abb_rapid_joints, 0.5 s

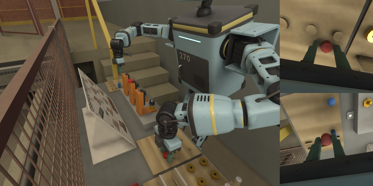R joints 111 66 -104 111 88 -81 45, 428 -352 106, 0 0 -100, 0 100 0, 27. L joints 96 57 -101 102 81 -74 47, 451 324 14, -1 1 -100, 0 100 1, 40. Torso joints 484. Base. Camera 683 643 546, -32 -79 -52, -92 40 -4
T_ROB_R: MoveAbsJ [110.8,66.2,-104.1,111.5,88.4,-80.5,45.0], vmax, fine, tool0;
T_ROB_R: g_MoveTo 26.9;
T_ROB_L: MoveAbsJ [96.0,57.1,-100.9,102.2,80.8,-73.7,46.7], vmax, fine, tool0;
T_ROB_L: g_MoveTo 40.3;
Set_torso [483.7];
Set_base [0.0,0.0,0.0];

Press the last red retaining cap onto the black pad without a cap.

T_ROB_R: MoveAbsJ [116.5,51.7,-99.2,111.3,96.3,-87.1,58.8], vmax, fine, tool0;
T_ROB_R: g_MoveTo 0.3;
T_ROB_L: MoveAbsJ [95.9,57.5,-100.8,102.5,80.7,-73.3,46.7], vmax, fine, tool0;
T_ROB_L: g_MoveTo 0.3;
Set_base [0.0,0.1,0.0];
